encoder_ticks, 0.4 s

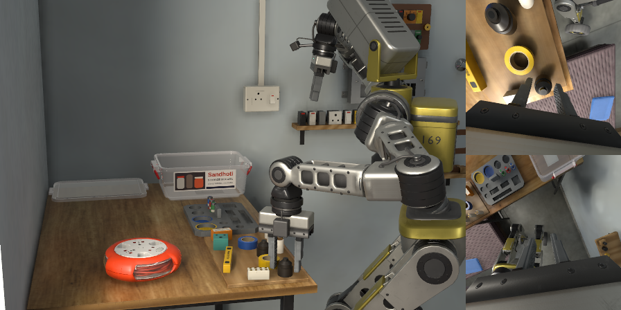R joints 127 57 -77 131 126 -103 66, 269 -181 323, 16 5 -99, 26 -96 -1, 30. L joints 111 115 -124 135 -107 86 -72, 220 405 33, -1 0 -100, -100 8 1, 44. Torso joints 316. Base. Camera -58 1747 594, 28 -93 -23, -96 -29 1
3491,2692,1169,3534,3487,878,2799,30,3305,3358,638,3582,833,3025,1230,44,316,0,0,2048

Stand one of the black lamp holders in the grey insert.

3491,2692,1169,3534,3487,878,2799,30,3304,3357,639,3582,833,3024,1230,31,316,0,0,2048
